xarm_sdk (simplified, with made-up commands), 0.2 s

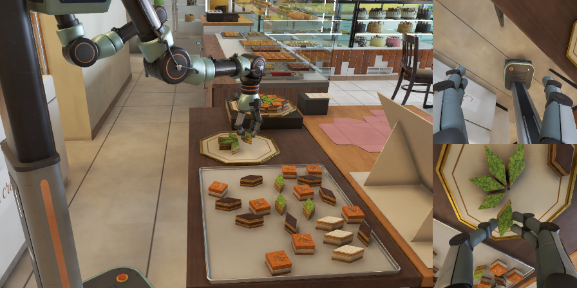R 523 -210 73, 0 0 -100, 100 7 0, 21, tips 0 -20 145, 12 20 147, -12 17 146. L 437 219 202, 0 0 -100, 0 -100 0, 126, tips 0 75 145, 12 -74 147, -12 -74 147. Base. Camera -287 -1033 546, 58 71 -41, 78 -63 1
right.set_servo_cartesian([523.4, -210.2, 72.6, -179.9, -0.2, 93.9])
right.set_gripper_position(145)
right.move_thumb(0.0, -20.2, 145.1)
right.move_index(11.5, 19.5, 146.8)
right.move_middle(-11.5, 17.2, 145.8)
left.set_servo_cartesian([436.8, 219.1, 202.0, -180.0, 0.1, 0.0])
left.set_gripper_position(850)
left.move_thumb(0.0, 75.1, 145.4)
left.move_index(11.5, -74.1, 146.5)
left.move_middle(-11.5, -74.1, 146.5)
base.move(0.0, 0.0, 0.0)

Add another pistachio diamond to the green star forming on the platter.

right.set_servo_cartesian([522.7, -209.9, 60.9, -180.0, 0.0, 93.9])
right.set_gripper_position(39)
right.move_thumb(0.0, -15.2, 143.9)
right.move_index(11.5, 12.7, 144.8)
right.move_middle(-11.5, 16.7, 145.8)
left.set_servo_cartesian([436.7, 219.0, 202.0, -180.0, 0.1, 0.0])
